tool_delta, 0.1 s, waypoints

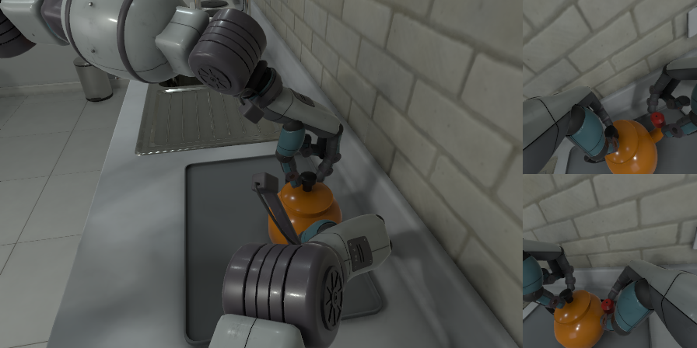R 100 402 357, -13 71 69, 98 0 18, 19, tips 21 31 153, 23 86 154, 8 54 93. L 78 368 468, 3 100 0, -95 3 -30, 12, tips 22 -35 153, 24 -79 155, 9 -56 79. Camera 520, -1 62 79, 100 1 0

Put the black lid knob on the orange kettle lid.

R500500500501500499499t500500500i500500500m500500500 L500500500501500501488t501497499i501503499m500500500
